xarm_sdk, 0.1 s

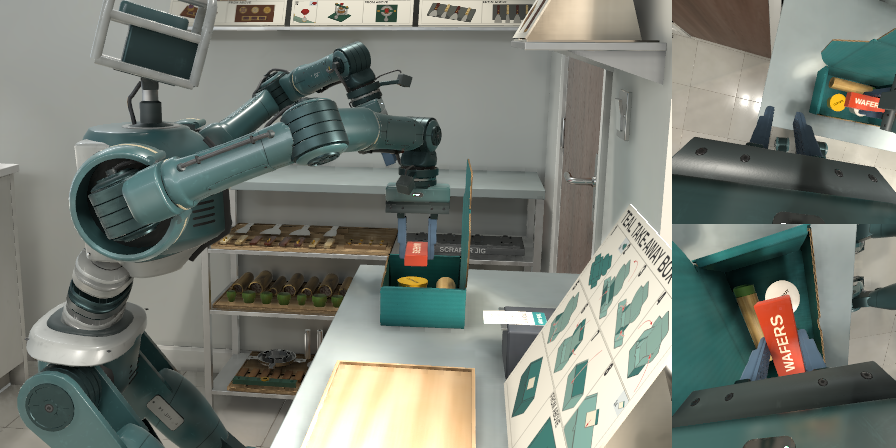R 499 5 102, 0 -2 -100, -100 6 0, 38. L 448 235 239, 38 -3 -93, -7 -100 1, 28. Base. Camera 447 -1511 476, -6 98 -21, 100 6 0
right.set_servo_cartesian([499.0, 4.9, 102.3, -179.8, -0.9, -93.6])
right.set_gripper_position(297)
left.set_servo_cartesian([448.4, 234.9, 238.7, 179.6, -22.3, -3.7])
left.set_gripper_position(218)
base.move(0.0, 0.0, 0.0)

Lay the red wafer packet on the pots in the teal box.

right.set_servo_cartesian([499.5, 4.2, 94.9, -179.8, -0.9, -93.6])
right.set_gripper_position(276)
